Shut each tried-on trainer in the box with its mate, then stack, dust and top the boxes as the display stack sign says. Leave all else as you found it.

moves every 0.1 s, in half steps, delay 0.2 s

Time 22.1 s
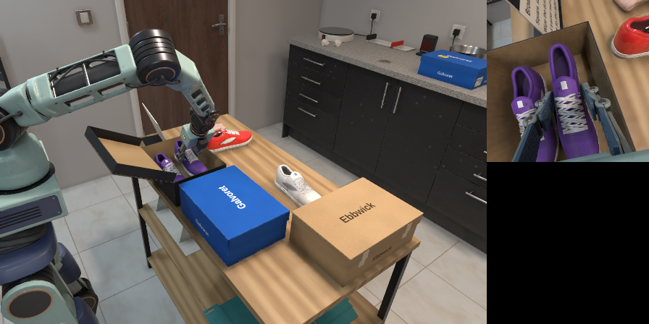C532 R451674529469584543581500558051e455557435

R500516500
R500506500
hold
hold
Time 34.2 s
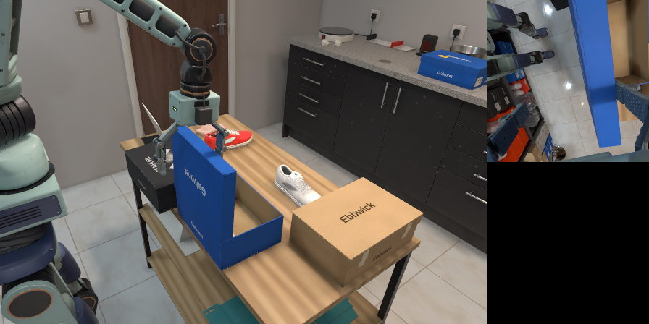C532 R467617421492599494582510557138e398499411

R464512453502500497500
R481506475
hold
hold
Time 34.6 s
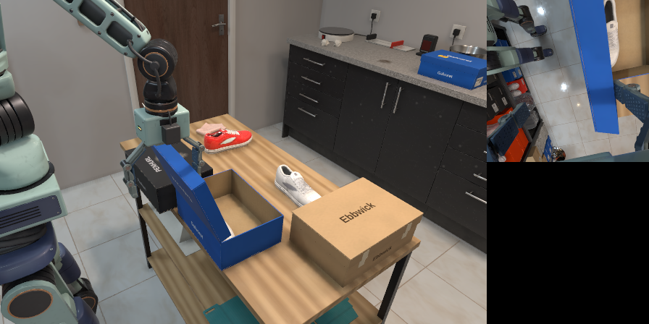C532 R457619409496600497582505557138e389496412

hold
R500500500500500500500
hold
hold
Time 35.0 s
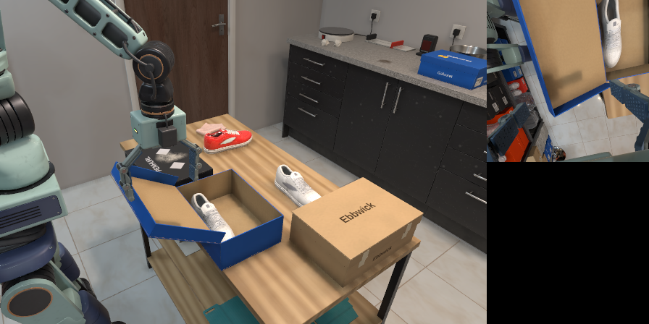C532 R457619408495600497582505557138e389496412

B506500500
B520500500
B535500500
B542500500
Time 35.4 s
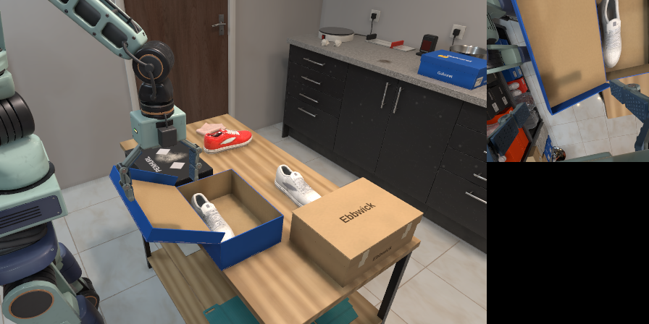C532 R457619409496600497582505557138e392496414

B537501500
B524501500
hold
hold
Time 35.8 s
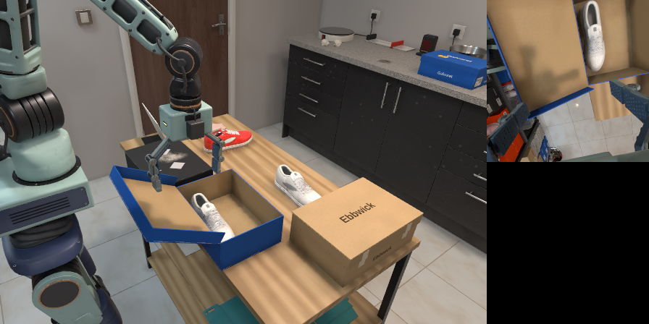C532 R472620419495600497582506557138e405496423

hold
hold
hold
hold
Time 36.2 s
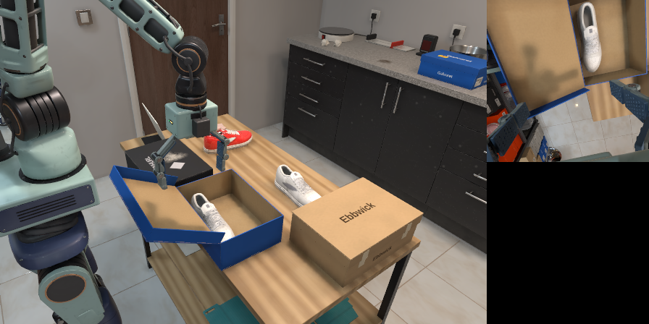C532 R472619419496600497582505557138e405496423

R519508525504524498466
R540518552508550498500
R549524563509560497500
R549522563509562497500
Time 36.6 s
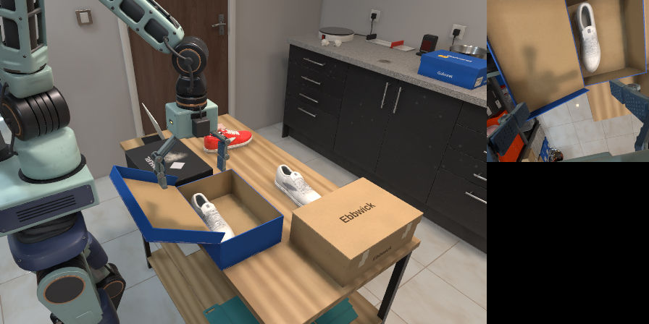C532 R474620422496600499589504546135e409498421

R547520566509564497500
R550522566511564495500
R550522566511564495500
R550522566511564495500
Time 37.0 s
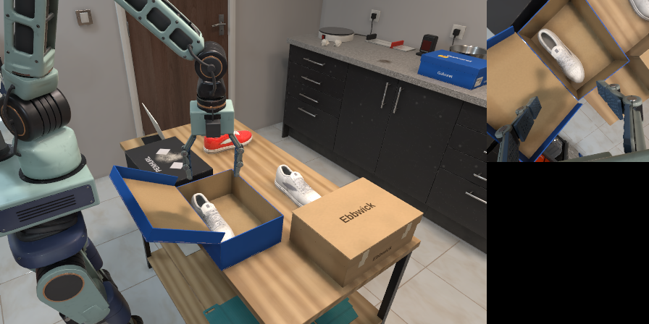C532 R485625436499600507600501501104e419501421

R550522566511562495500
R551522564509562494500
R551520564507564493500
R548520564507564493500
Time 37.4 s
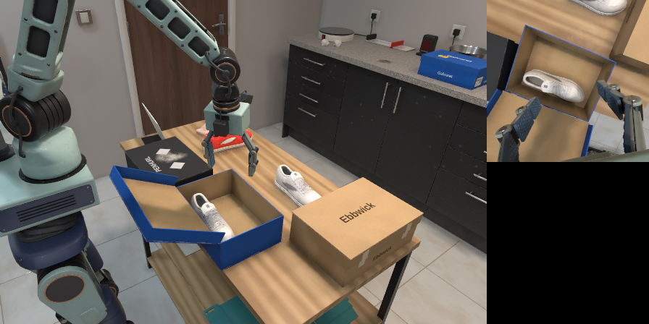C532 R496631451507599512589499454104e428504425

R550520566508564491500
R548522564506562492500
R549522563504562491500
R550522566502564489500
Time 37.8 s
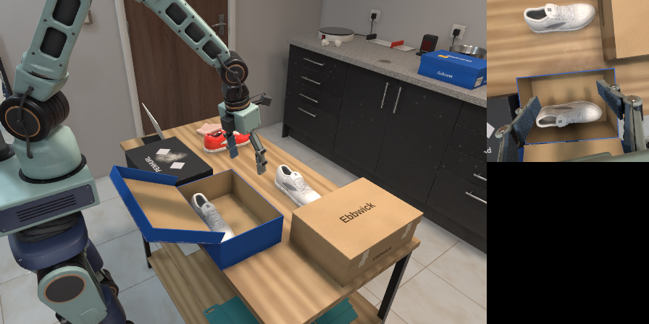C532 R508636466519598510553499415104e434508437

R550520566502564489500
R548520564501564491500
R549522563500564490500
R549522563498564489500
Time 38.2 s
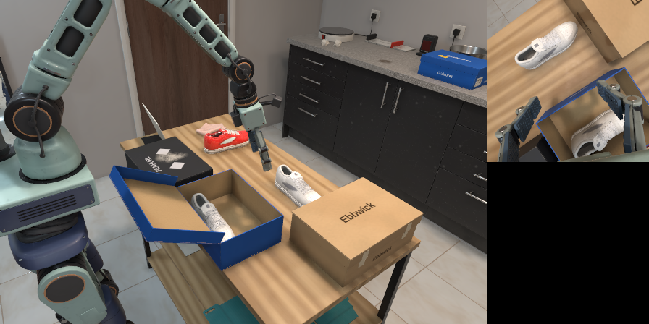C532 R518640479527596501513498401104e438515458

R548522564498564489500
R548522564498564489500
R547522562498562489500
R547524559498562489500
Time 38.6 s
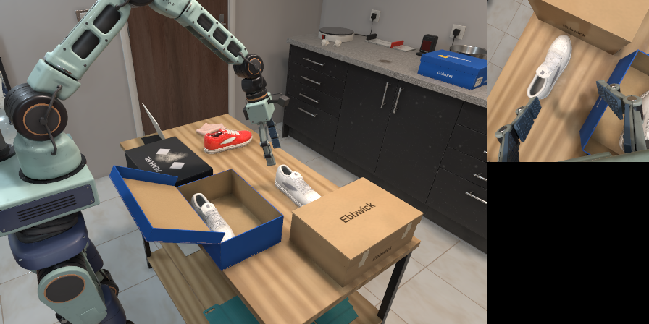C532 R529645492530594485465496406104e440531480

R544530552498556492500
R543534544498548492500
R540544527498538492500
R534560507500524493500
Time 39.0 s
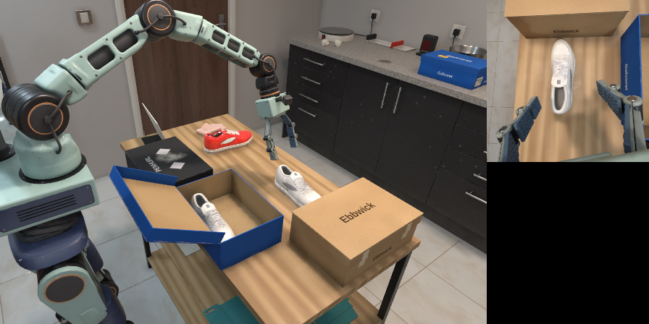C532 R538651504526592470428497431104e447557492

R530570489502512497500
R524560483
R515544486501500498500
R506520495
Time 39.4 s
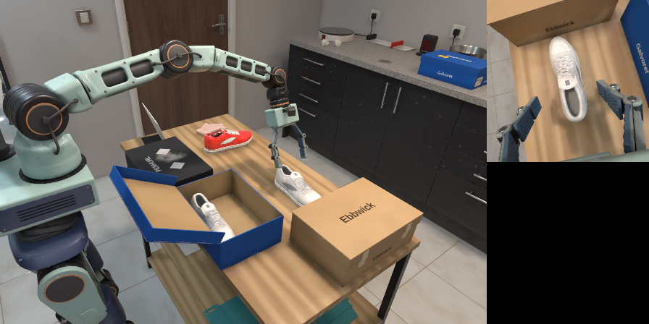C532 R545664505523591465417499444104e455576489

hold
hold
hold
R505512493
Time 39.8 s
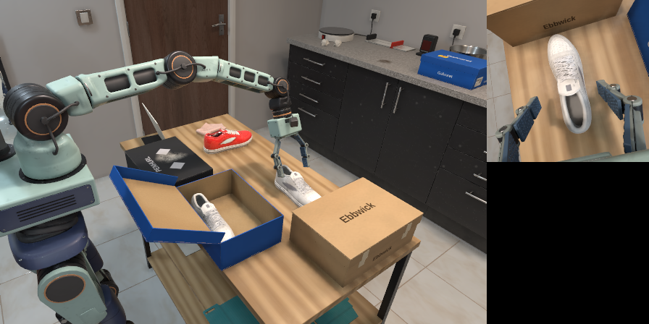C532 R546668503524591465417500444104e455578489

R507524486
R507530483500498500500
R505530482
R504528483
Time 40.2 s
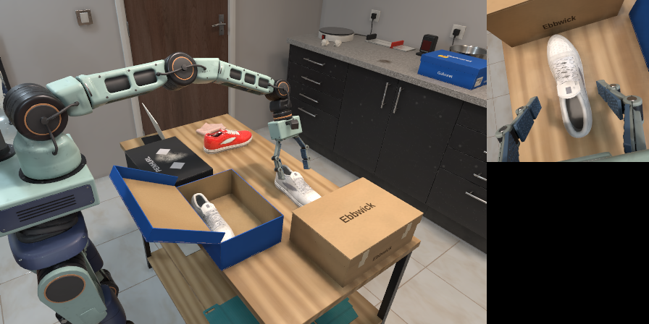C532 R547671501524591465417500443104e456580488

R506524485500500500460
R503514492500500500460
R501506498500500500460
R500502500500500500460
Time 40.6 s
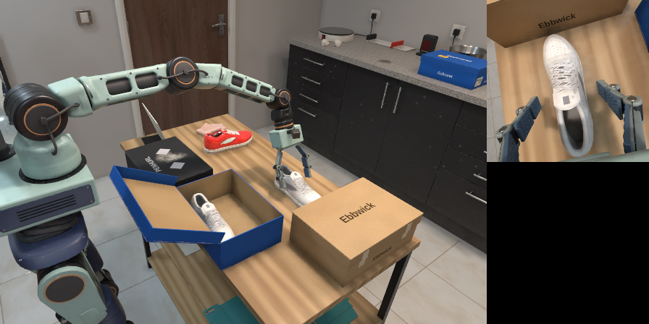C532 R548677498524591465418500443097e457582487

R501502498500500500460
R500500500500500500460
R500500500500500500460
R500500500500500500490
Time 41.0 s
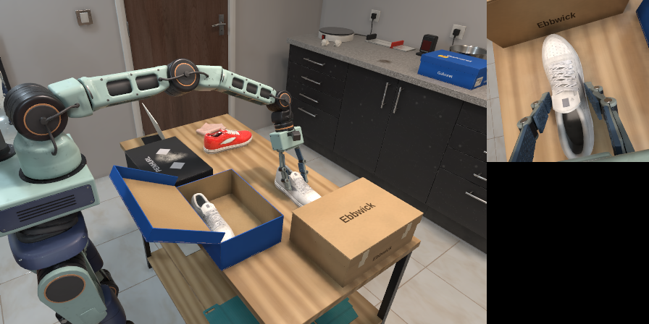C532 R548677498524591465418500443059e457583487

R500500500500500500490
R500500500500500500490
R500500500500500500490
R500500500500500500490
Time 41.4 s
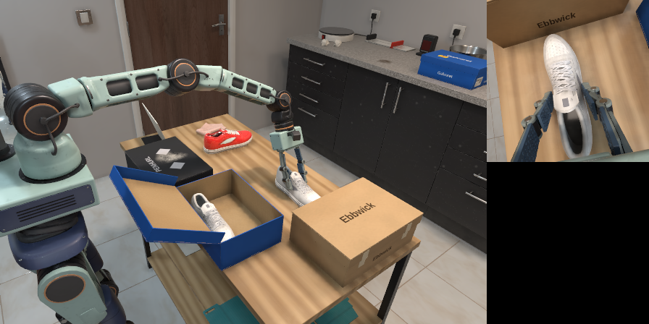C532 R548677498524591465418500443054e457582487

hold
hold
hold
R500468500
R500434500
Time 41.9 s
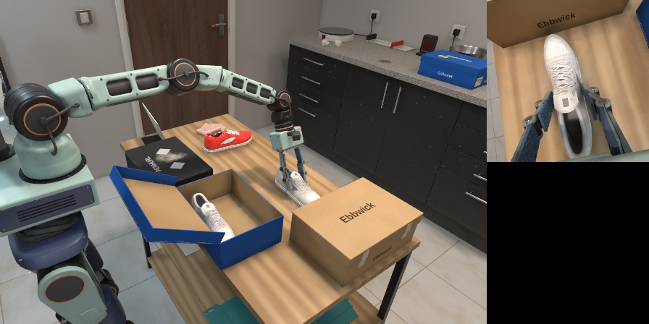C532 R548677498524591465418500443052e457582487

R502410501
R500406500
R498408499
R498414499
